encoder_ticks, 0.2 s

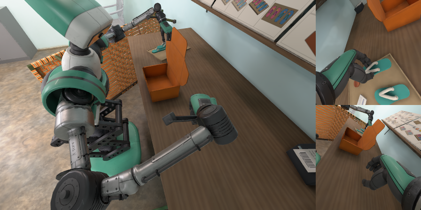R joints 70 82 -34 98 132 -81 -56, 489 -319 959, 7 25 -97, 27 93 26, 38, tips 15 20 124, 21 73 125, 3 74 125, -12 74 122, -28 76 109. L joints 74 64 -32 77 101 -93 -54, 565 396 894, -1 -1 -100, -46 89 0, 21, tips 15 -27 124, 24 -63 126, 6 -63 124, -10 -42 58, -21 -41 53. Torso joints 123. Base. Camera 317 -602 1369, 10 65 -75, 98 -20 -4
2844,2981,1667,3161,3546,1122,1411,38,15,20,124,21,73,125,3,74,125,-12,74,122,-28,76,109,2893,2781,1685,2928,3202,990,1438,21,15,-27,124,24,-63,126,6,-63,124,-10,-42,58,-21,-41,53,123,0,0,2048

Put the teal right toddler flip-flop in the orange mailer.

2844,2981,1667,3161,3546,1122,1410,38,15,20,124,21,73,125,3,74,125,-12,74,122,-28,76,109,2896,2774,1688,2935,3221,952,1394,6,16,-33,123,23,-57,124,6,-63,124,-10,-42,57,-21,-41,53,123,0,0,2048
